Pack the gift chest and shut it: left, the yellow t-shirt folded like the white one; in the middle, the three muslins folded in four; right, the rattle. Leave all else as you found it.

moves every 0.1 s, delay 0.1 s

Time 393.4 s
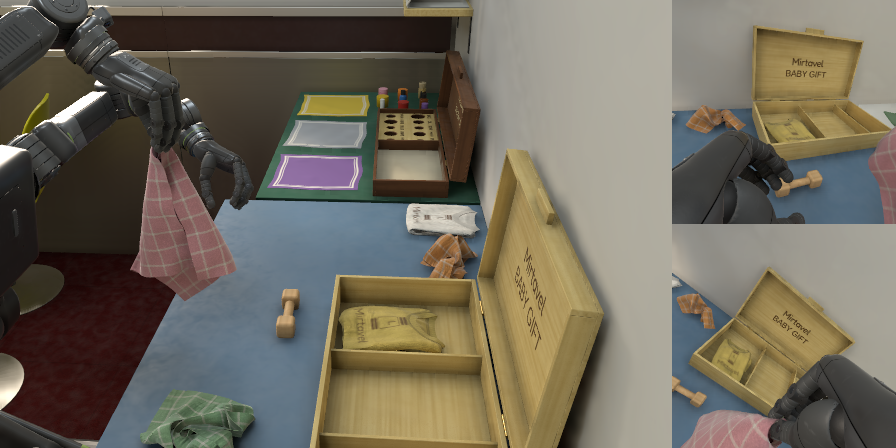C528 R429588478509600499599491491000t512540625i522551626m504550627r487546622l473549609e368568412 L437642536501569428401510509031t515476624i521430626m504430625r487429622l473428609e362618634

hold
hold
hold
hold
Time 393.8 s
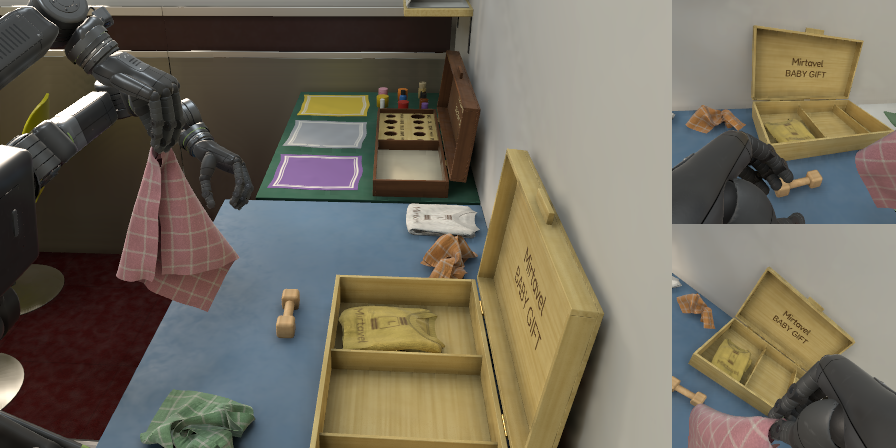C528 R429588478509600499599491491000t512540625i522551626m504550627r487546622l473549609e368568412 L437642536500569428401510509031t515476624i521430626m504430625r487429622l473428609e362618634

hold
hold
hold
hold
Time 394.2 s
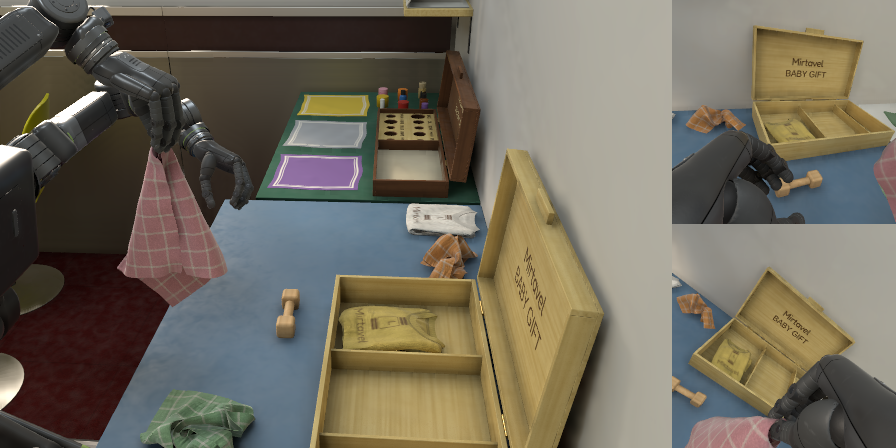C528 R429588478509600499599491491000t512540625i522551626m504550627r487546622l473549609e368568412 L437642536501569428401510509031t515476624i521430626m504430625r487429622l473428609e362618634

hold
hold
hold
hold
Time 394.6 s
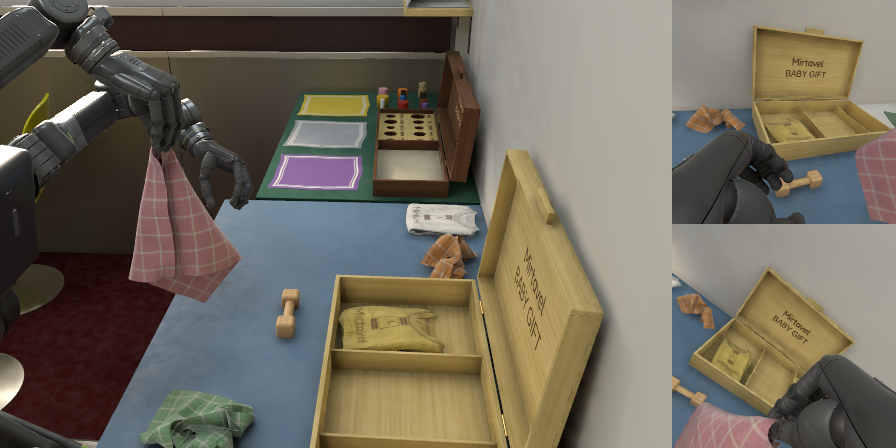C528 R429588478509600499599491491000t512540625i522551626m504550627r487546622l473549609e368568412 L437642536500569428401510509031t515476624i521430626m504430625r487429622l473428609e362618634

hold
hold
hold
hold
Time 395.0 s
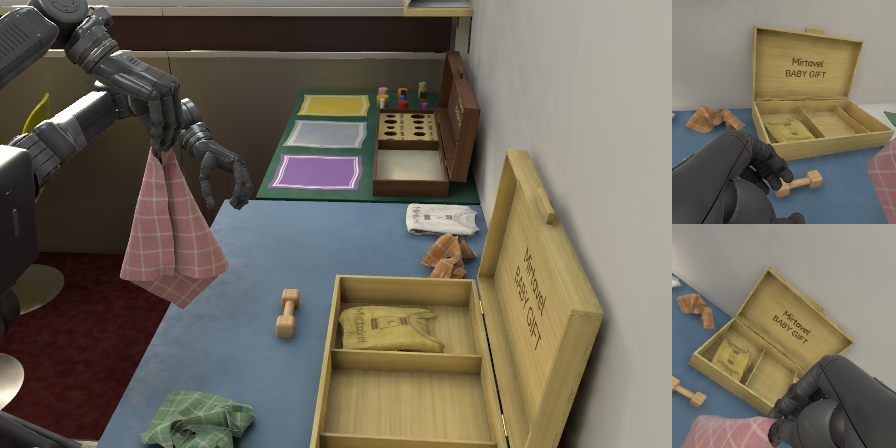C528 R429588478509600499599491491000t512540625i522551626m504550627r487546622l473549609e368568412 L437642536501569428401510509031t515476624i521430626m504430625r487429622l473428609e362618634

hold
hold
hold
hold
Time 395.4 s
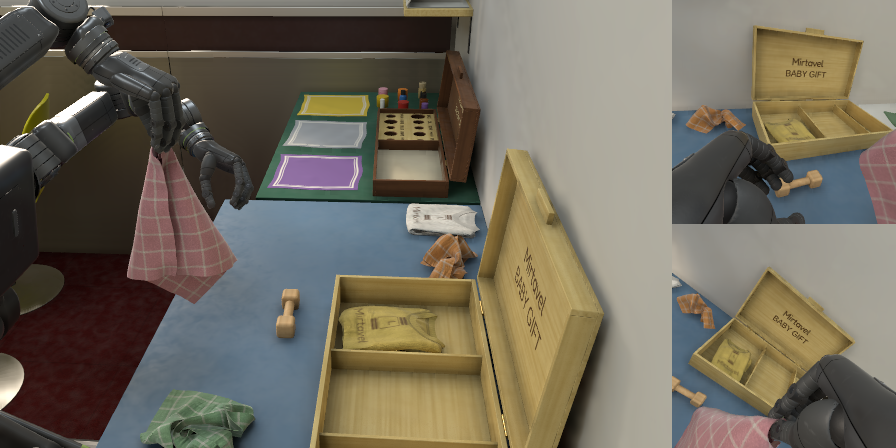C528 R429588478509600499599491491000t512540625i522551626m504550627r487546622l473549609e368568412 L437642536501569428401510509031t515476624i521430626m504430625r487429622l473428609e362618634

hold
hold
hold
hold
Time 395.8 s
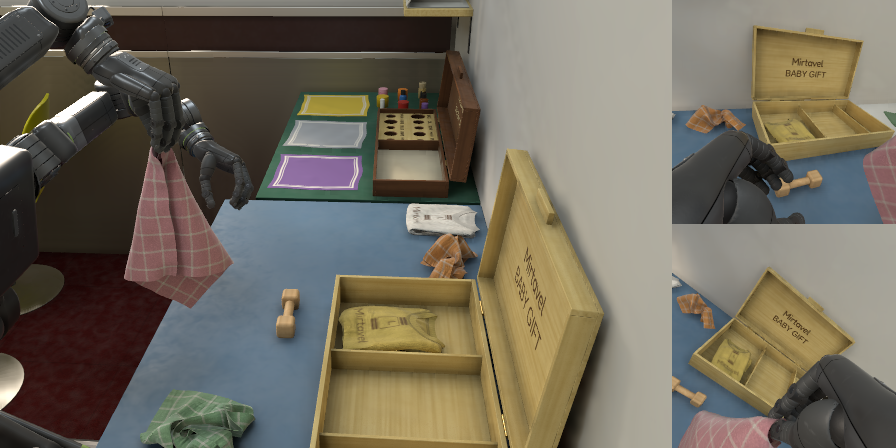C528 R429588478509600499599491491000t512540625i522551626m504550627r487546622l473549609e368568412 L437642536500569428401510509031t515476624i521430626m504430625r487429622l473428609e362618634

hold
hold
hold
hold
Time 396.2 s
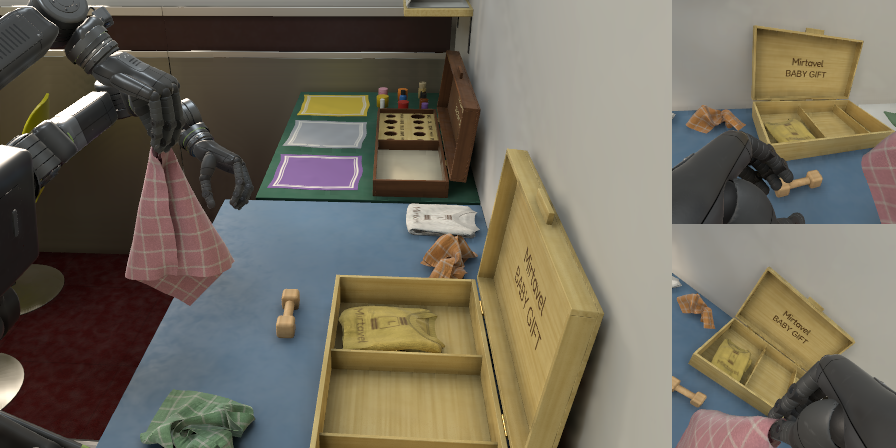C528 R429588478509600499599491491000t512540625i522551626m504550627r487546622l473549609e368568412 L437642536501569428401510509031t515476624i521430626m504430625r487429622l473428609e362618634

hold
hold
hold
hold
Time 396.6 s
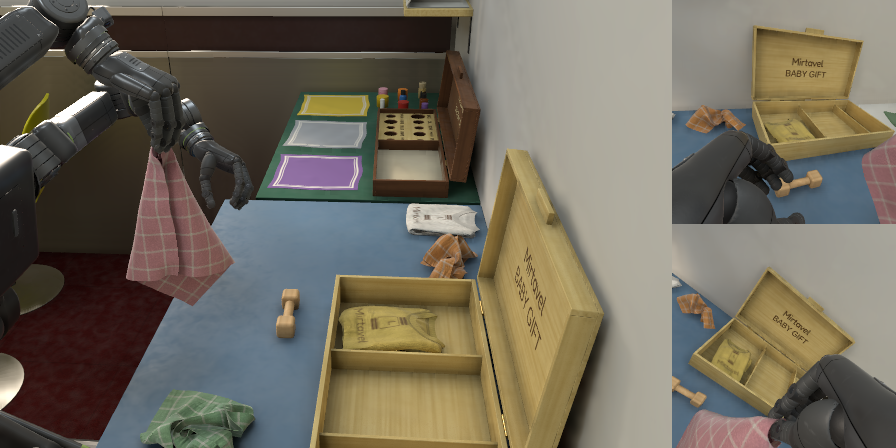C528 R429588478509600499599491491000t512540625i522551626m504550627r487546622l473549609e368568412 L437642536500569428401510509031t515476624i521430626m504430625r487429622l473428609e362618634

hold
hold
hold
hold
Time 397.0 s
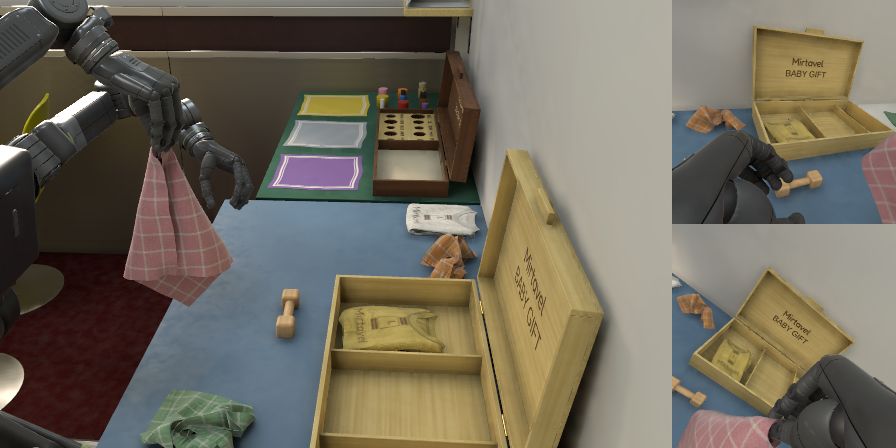C528 R429588478509600499599491491000t512540625i522551626m504550627r487546622l473549609e368568412 L437642536501569428401510509031t515476624i521430626m504430625r487429622l473428609e362618634

hold
hold
hold
hold
